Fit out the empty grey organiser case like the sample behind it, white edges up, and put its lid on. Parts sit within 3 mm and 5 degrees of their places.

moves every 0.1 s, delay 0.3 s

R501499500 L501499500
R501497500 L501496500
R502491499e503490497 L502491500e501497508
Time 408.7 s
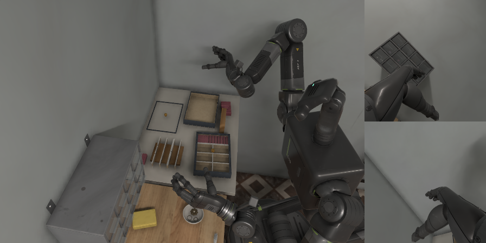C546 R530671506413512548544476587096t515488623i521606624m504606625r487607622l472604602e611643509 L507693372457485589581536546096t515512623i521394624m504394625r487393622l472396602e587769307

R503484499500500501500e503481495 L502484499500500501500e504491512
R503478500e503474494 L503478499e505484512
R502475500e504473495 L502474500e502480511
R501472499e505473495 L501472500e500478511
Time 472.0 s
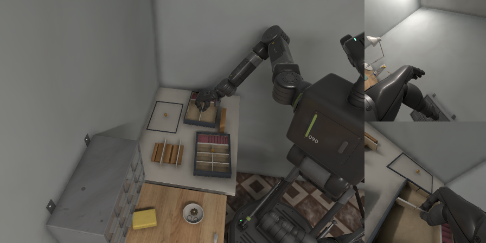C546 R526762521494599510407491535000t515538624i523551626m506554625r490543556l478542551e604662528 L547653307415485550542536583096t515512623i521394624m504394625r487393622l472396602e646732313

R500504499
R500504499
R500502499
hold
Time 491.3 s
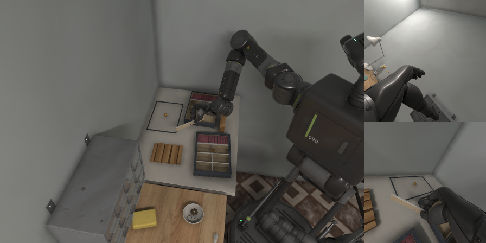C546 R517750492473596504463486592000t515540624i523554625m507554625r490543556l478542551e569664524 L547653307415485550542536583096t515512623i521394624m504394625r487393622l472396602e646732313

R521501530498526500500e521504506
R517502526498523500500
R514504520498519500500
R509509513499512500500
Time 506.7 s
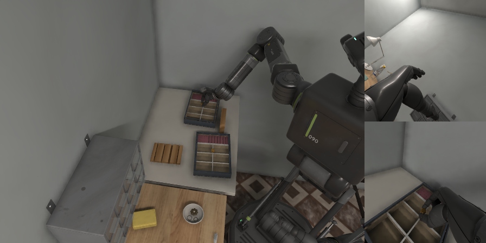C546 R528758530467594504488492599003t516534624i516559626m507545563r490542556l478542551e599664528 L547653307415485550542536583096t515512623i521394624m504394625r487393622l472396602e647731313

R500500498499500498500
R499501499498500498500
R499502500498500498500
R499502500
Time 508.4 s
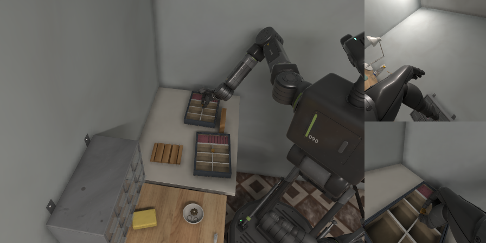C546 R528760529470595501488495599008t516531625i516562626m507545563r490542556l478542551e598663528 L547653307415485550542536583096t515512623i521394624m504394625r487393622l472396602e647731313

Rt499497500m500500505l501499505
Rm500500504r500500504
Rr500500502l500500503
R500497499m500500502r500500502
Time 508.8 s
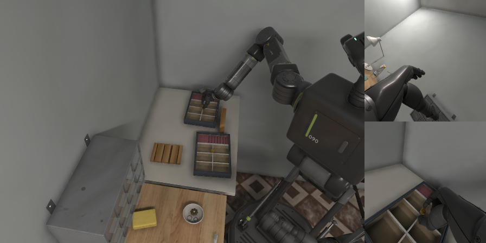C546 R528760529470595501488495599014t516526625i515567626m507543568r490540562l478539555e598663528 L547653307415485550542536583096t515512623i521394624m504394625r487393622l472396602e647731313

R500487499m500500502r500500502l500500502
R500476498t500498500i500502500m500500502
R502467496t500493500i500508500m500500502l501500501
R503460494501500499500t500488500i500513499m499500502
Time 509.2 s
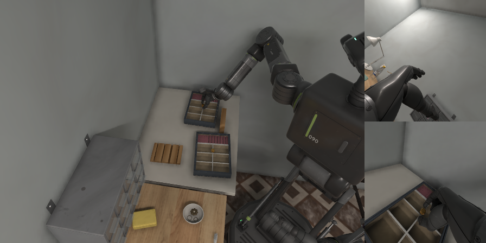C546 R528758529470595501488495599016t515524625i515567626m507543571r490540565l478539559e599662528 L547653307415485550542536583096t515512623i521394624m504394625r487393622l472396602e647731313

R506456490503501500500t500487500i500514499m499501502
R509454487504501500500
R510455485504501500500
R510458486504501500500
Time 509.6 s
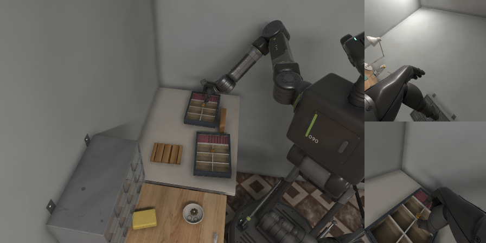C546 R530742527471596503488493599033t515514625i515580625m506543574r490540566l479539559e605653527 L547653307415485550542536583096t515512623i521394624m504394625r487393622l472396602e647731313

R508468488503501500500
R505478492502501500500
R502489495
R500496498
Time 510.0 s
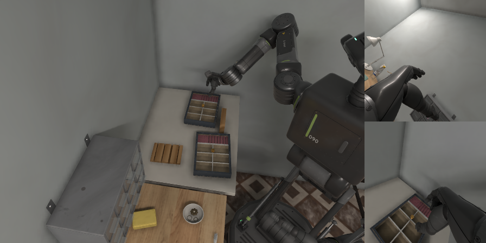C546 R534725522471595509490488599040t515509625i515584625m506544575r490540566l479539559e611645525 L547653307415485550542536583096t515512623i521394624m504394625r487393622l472396602e647731313

hold
hold
hold
hold
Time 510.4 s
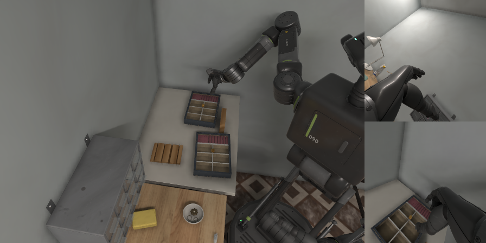C546 R535723521471595510490487599040t515509625i515584625m506544575r490540566l479539559e612644524 L547653307415485550542536583096t515512623i521394624m504394625r487393622l472396602e646731313

hold
hold
hold
hold
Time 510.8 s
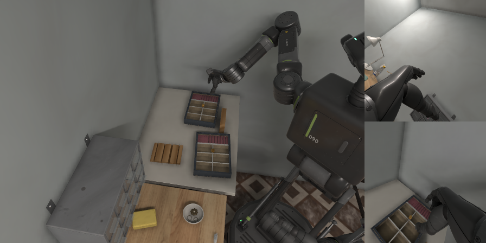C546 R535723521471595510490487599040t515509625i515584625m506544575r490540566l479539559e612644524 L547653307415485550542536583096t515512623i521394624m504394625r487393622l472396602e647731313

hold
hold
hold
hold
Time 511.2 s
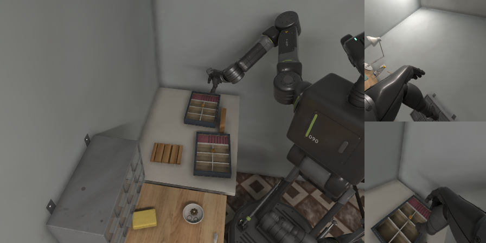C546 R535723521471595510490487599040t515509625i515584625m506544575r490540566l479539559e612644524 L547653307415485550542536583096t515512623i521394624m504394625r487393622l472396602e647731313

done
